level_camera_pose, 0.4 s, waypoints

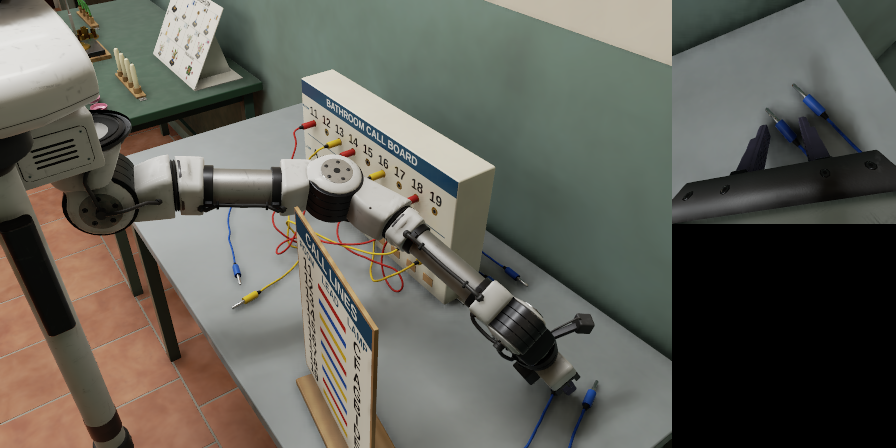R 368 857 682, 51 83 24, 42 0 -91, 41. Base. Camera 885, -1 60 80, 100 2 0
R592714421551583524542500409041 B500500500

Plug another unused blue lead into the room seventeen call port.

R592719420551583524542500409041
